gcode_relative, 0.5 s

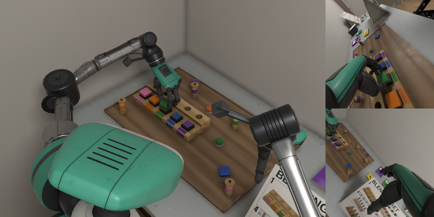R 418 -112 360, 0 -1 -100, 91 42 0, 96, tips 15 -12 123, 21 106 124, 4 106 125, -13 107 122, -28 104 102. L 518 423 78, 0 -1 -100, -15 99 -1, 27, tips 15 -26 124, 23 -68 125, 5 -69 125, -10 -42 56, -22 -42 51. Base. Camera -60 -443 1009, 40 61 -68, 83 -56 -2

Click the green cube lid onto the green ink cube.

T2 G91 G1 X-1.7 Y-0.2 Z-26.5 A0.2 B1.0 C0.0 S12.7
